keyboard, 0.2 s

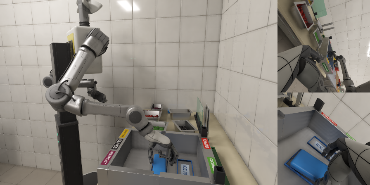R 93 440 670, 0 100 0, 99 0 -13, 67, tips 12 9 134, 26 92 136, 6 92 135, -11 44 71. L -301 275 1213, -7 -24 -97, -89 -43 16, 104, tips 9 10 133, 25 -112 135, 6 -113 135, -11 -113 131. Base. Camera 490, 0 21 98, 100 1 0

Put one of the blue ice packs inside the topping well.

R> f13 x6 thumb 1 4 0 index 0 -4 0 middle 0 -5 0
